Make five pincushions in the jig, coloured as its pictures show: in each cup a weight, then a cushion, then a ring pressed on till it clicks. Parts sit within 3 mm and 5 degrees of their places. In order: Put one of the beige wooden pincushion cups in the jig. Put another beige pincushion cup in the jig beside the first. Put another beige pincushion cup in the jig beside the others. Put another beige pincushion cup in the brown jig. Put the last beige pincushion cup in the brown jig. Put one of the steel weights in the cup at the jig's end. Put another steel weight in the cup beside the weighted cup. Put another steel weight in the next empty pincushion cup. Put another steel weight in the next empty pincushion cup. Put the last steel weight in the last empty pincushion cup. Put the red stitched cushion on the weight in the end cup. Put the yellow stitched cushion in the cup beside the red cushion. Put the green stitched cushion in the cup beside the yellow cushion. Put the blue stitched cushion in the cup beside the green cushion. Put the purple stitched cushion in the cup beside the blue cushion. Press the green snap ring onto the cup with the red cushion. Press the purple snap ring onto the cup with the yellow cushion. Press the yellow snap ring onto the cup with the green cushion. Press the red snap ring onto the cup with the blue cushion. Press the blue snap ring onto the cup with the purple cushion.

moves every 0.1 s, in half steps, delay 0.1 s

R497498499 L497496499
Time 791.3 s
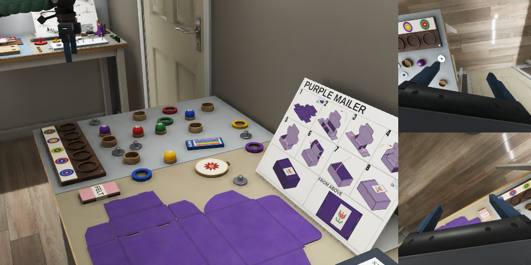C526 R371603466500600500489500599110e309566357 L382612639500600500489500599110e269574693

B501500500
B503500502
B506500504
B509499506
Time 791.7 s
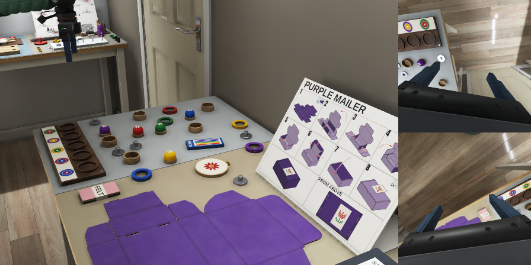C526 R372603466500600500489500599110e310566358 L382612639500600500489500599110e269574693

B513499507
R499498498 B516499509
B518499511
B521499513
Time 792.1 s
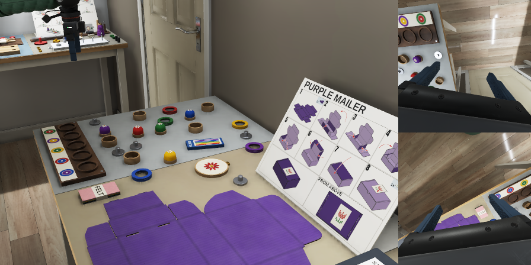C526 R379603471500600500486500599110e318567361 L385612644500600500486500599110e270574695

B524499514
B526499515
L499498498 B528499517
B530499518
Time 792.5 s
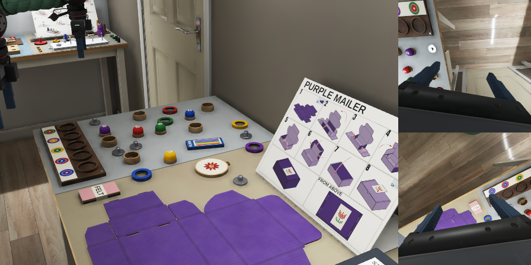C526 R391603480500600500482500598110e334566366 L390612653500600500482500598110e272574699

B533499519
B533499519
B534499520
B535499521
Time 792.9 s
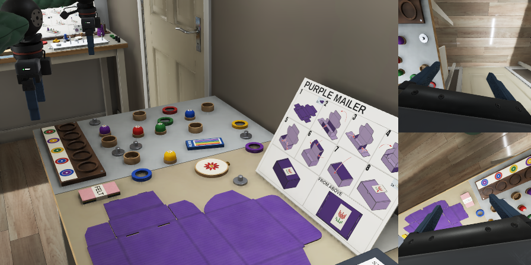C526 R406603492500600500477500597110e355566375 L395612665500600500476500597110e275574704

B536499521
B536499521
B536499521
B536499521
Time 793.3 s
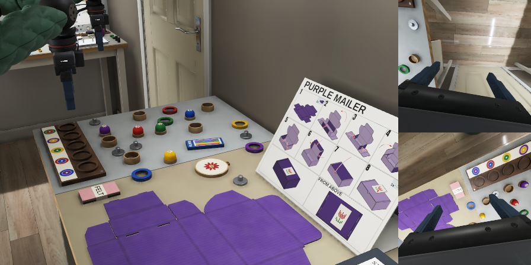C526 R422603507500600500471500596110e377566387 L400612679500600500471500596110e278574710

B536498521
B535498521
B533499520
B531499518
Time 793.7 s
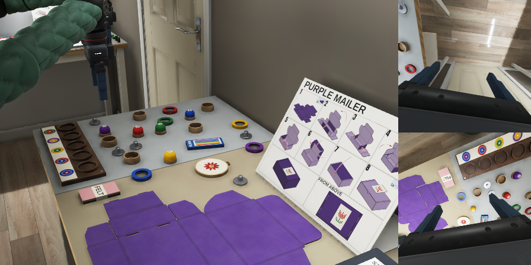C526 R437603522500600500465500594110e400566400 L405612692500600500465500594110e281574716

B531499518
B528499517
B526499515
B524499514
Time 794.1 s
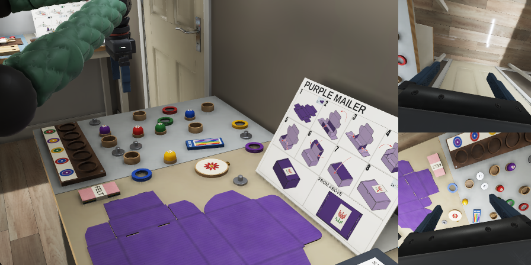C526 R448603535500600500460500592110e418566412 L408612704500600500460500592110e283574722

B522499513
B518499511
B516499509
B513500508
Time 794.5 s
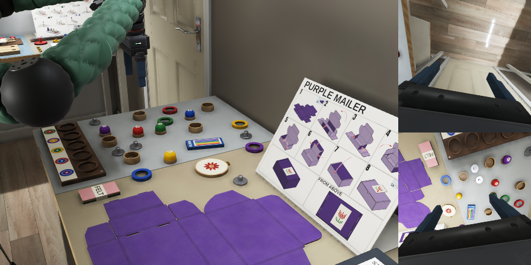C526 R456603545500600500457500590110e431566421 L409612712500600500457500590110e284574726

B510500506
B506500504
hold
hold
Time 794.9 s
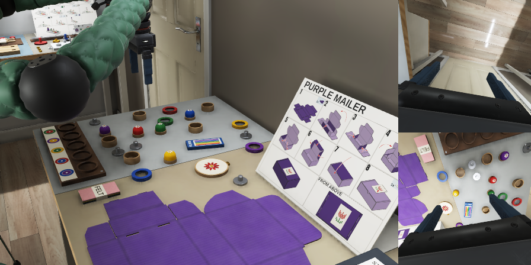C526 R459603550500600500456500590110e437566426 L410612716500600500455500590110e284574728

hold
hold
hold
R510506511500500500460
